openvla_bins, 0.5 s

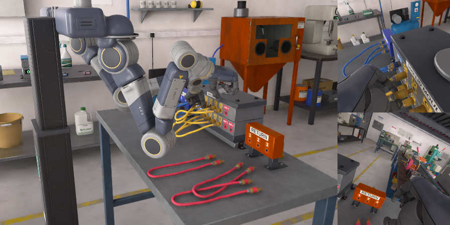R 187 -58 1088, 24 76 61, 90 -41 16, 20, tips 15 23 125, 15 71 126, 6 43 74, -10 40 66, -21 40 59. L 161 -31 1573, 43 78 45, 40 28 -87, 4, tips 16 -33 124, 16 -59 125, 7 -45 63, -10 -43 56, -22 -42 51. Base. Camera 1445, 0 -95 -31

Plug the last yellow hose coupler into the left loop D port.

128 128 128 128 128 128 52 128 128 128 128 128 128 128 128 128 128 128 128 128 128 128 133 126 131 128 128 128 0 128 128 128 128 128 128 128 128 128 128 128 128 128 128 128 128 128 128
